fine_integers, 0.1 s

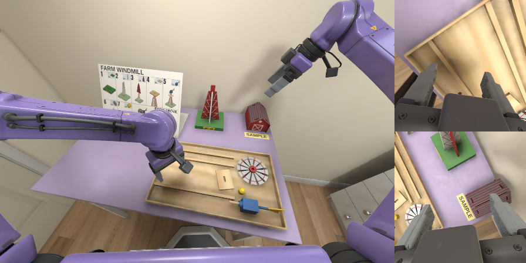R 572 -287 266, 20 38 -90, 89 -46 0, 94. L 337 85 89, 0 0 -100, 60 -80 0, 74. Base. Camera 129 -1 515, 67 -2 -74, -3 -100 0
57244,-28661,26634,-24425,-14826,-5501,9367,33679,8487,8923,29824,9858,-60,7417,0,0,0

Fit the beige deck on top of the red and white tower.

57150,-28970,26616,-24409,-14811,-5527,9367,33661,8380,8947,29838,9863,-47,7417,36,-1,-815
